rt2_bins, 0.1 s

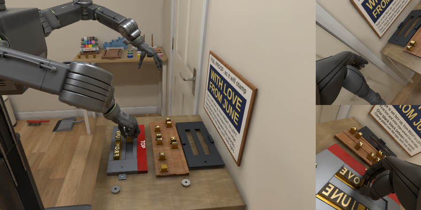R 426 -53 45, 0 1 -100, 100 -4 0, 15, tips 13 25 104, 20 52 105, 5 53 105, -9 35 47, -18 35 43. L 529 264 213, 0 0 -100, -97 26 0, 81, tips 13 10 103, 18 -89 104, 3 -90 105, -11 -90 102, -24 -88 86. Base. Camera 462 -766 555, 9 88 -47, 99 -11 0

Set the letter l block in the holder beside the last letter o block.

0 128 128 126 128 128 128 255 128 128 128 128 128 128 128 128 128 128 128 128 128 128 128 128 128 128 128 128 128 0 128 128 128 128 128 128 128 128 128 128 128 128 128 128 128 128 128 128
